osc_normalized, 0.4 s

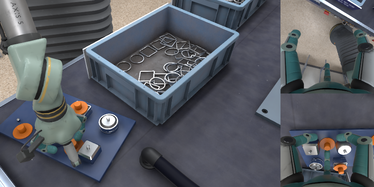R 11 -767 29, 0 0 -100, -36 93 0, 55, tips 0 -36 138, 30 17 137, -30 17 137. L 481 108 377, 0 0 -100, 0 -100 0, 142, tips 0 82 147, 71 -41 147, -71 -41 147. Base. Camera 117 -1097 546, 15 67 -73, 98 -21 0

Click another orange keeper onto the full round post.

[-0.012, -0.019, -0.014, 0.000, 0.000, 0.000, 0.57, 0.000, 0.031, -0.016, -0.044, -0.022, -0.004, 0.045, -0.025, -0.004, 0.000, 0.000, 0.000, 0.000, 0.000, 0.000, -1.00, 0.000, 0.000, 0.000, 0.000, 0.000, 0.000, 0.000, 0.000, 0.000, 0.000, 0.000, 0.000]
